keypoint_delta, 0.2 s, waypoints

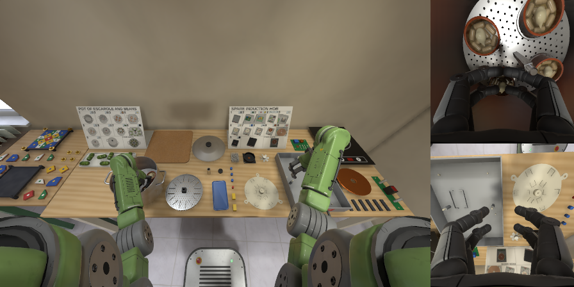R 412 623 344, 0 100 0, -100 0 0, 43, tips 18 -30 146, 18 30 146, -18 30 146, -18 -30 146. L -398 759 328, -6 100 2, 34 0 94, 0, tips 18 8 130, 18 -5 130, -18 -12 131, -18 13 131. Base. Head 0 49. Camera 826, 0 76 65, 100 0 0

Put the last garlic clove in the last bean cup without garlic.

R500500500504500500495500500t500499501i500500501m500500501r500500501 L500508499500499502500499502t500498499i500502499m500504498r500496497 B500499500 E499500
